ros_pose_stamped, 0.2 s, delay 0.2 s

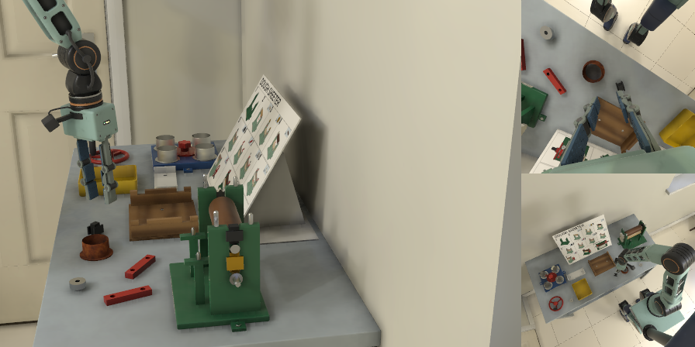R 388 83 114, 6 4 -100, -72 69 -2, 40. Base. Camera 477 -1395 658, 15 93 -33, 99 -16 -1
pose: {position: {x: 0.3879, y: 0.0828, z: 0.1140}, orientation: {x: -0.393, y: 0.919, z: 0.005, w: 0.037}}
gripper: {position: 0.0400}
base: {forward: 0.0000, left: 0.0000, turn_left: 0.000}

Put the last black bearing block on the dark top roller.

pose: {position: {x: 0.3683, y: 0.1144, z: 0.0796}, orientation: {x: -0.424, y: 0.905, z: 0.009, w: 0.025}}
